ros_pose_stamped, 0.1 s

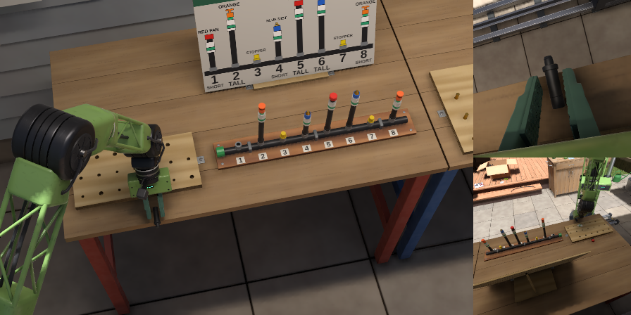R 765 -117 13, -44 -25 -86, -50 87 1, 26. Base. Camera 92 -615 1736, 47 18 -87, 33 -94 -1
pose: {position: {x: 0.7653, y: -0.1175, z: 0.0129}, orientation: {x: 0.249, y: -0.932, z: 0.065, w: 0.256}}
gripper: {position: 0.0255}
base: {forward: 0.0000, left: 0.0000, turn_left: 0.000}

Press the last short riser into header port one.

pose: {position: {x: 0.7652, y: -0.1174, z: 0.0012}, orientation: {x: 0.249, y: -0.932, z: 0.065, w: 0.256}}
base: {forward: 0.0000, left: -0.0001, turn_left: 0.000}
